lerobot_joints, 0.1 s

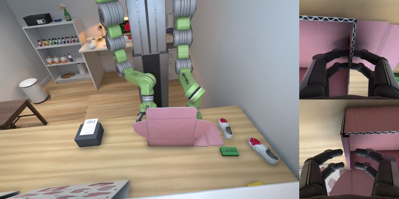R joints -30 -14 18 100 8 -93 -26, 485 -58 64, 53 -7 -84, 12 99 0, 26, tips 18 -21 131, 18 21 131, -18 20 130, -18 -20 131. L joints -4 2 16 83 38 -114 -54, 511 167 22, 13 -1 -99, 9 100 0, 0, tips 19 9 130, 18 -6 130, -18 -7 130, -18 7 130. Torso joints 720. Base. Camera 983 -28 683, -77 -1 -64, 6 99 -9
{"right_j1.pos": -30.0, "right_j2.pos": -14.0, "right_j3.pos": 18.3, "right_j4.pos": 99.6, "right_j5.pos": 8.3, "right_j6.pos": -92.8, "right_j7.pos": -25.6, "right_grip.pos": 21, "right_thumb_x.pos": 18.1, "right_thumb_y.pos": -20.9, "right_thumb_z.pos": 130.8, "right_index_x.pos": 18.4, "right_index_y.pos": 21.1, "right_index_z.pos": 130.6, "right_middle_x.pos": -18.4, "right_middle_y.pos": 20.1, "right_middle_z.pos": 130.1, "right_ring_x.pos": -18.4, "right_ring_y.pos": -20.1, "right_ring_z.pos": 130.5, "left_j1.pos": -3.9, "left_j2.pos": 2.0, "left_j3.pos": 15.7, "left_j4.pos": 83.2, "left_j5.pos": 38.0, "left_j6.pos": -114.2, "left_j7.pos": -53.6, "left_grip.pos": 0, "left_thumb_x.pos": 18.8, "left_thumb_y.pos": 9.2, "left_thumb_z.pos": 130.1, "left_index_x.pos": 18.4, "left_index_y.pos": -5.5, "left_index_z.pos": 130.2, "left_middle_x.pos": -18.4, "left_middle_y.pos": -7.3, "left_middle_z.pos": 130.2, "left_ring_x.pos": -18.4, "left_ring_y.pos": 7.1, "left_ring_z.pos": 130.4, "t1.pos": 720.3, "forward.pos": 0.0, "left.pos": 0.0, "turn_left.pos": 0.0}

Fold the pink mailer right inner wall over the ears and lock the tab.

{"right_j1.pos": -25.3, "right_j2.pos": -8.4, "right_j3.pos": 21.7, "right_j4.pos": 92.8, "right_j5.pos": 23.6, "right_j6.pos": -107.7, "right_j7.pos": -24.8, "right_grip.pos": 19, "right_thumb_x.pos": 18.2, "right_thumb_y.pos": -20.2, "right_thumb_z.pos": 130.8, "right_index_x.pos": 18.4, "right_index_y.pos": 20.2, "right_index_z.pos": 130.6, "right_middle_x.pos": -18.4, "right_middle_y.pos": 19.9, "right_middle_z.pos": 129.8, "right_ring_x.pos": -18.4, "right_ring_y.pos": -19.7, "right_ring_z.pos": 130.3, "left_j1.pos": -3.9, "left_j2.pos": 1.9, "left_j3.pos": 15.7, "left_j4.pos": 83.2, "left_j5.pos": 37.9, "left_j6.pos": -114.0, "left_j7.pos": -53.7, "left_grip.pos": 0, "left_thumb_x.pos": 18.8, "left_thumb_y.pos": 10.2, "left_thumb_z.pos": 130.1, "left_index_x.pos": 18.4, "left_index_y.pos": -6.5, "left_index_z.pos": 130.2, "left_middle_x.pos": -18.4, "left_middle_y.pos": -8.3, "left_middle_z.pos": 130.2, "left_ring_x.pos": -18.4, "left_ring_y.pos": 8.1, "left_ring_z.pos": 130.4, "t1.pos": 720.3, "forward.pos": 0.0, "left.pos": 0.1, "turn_left.pos": 0.0}
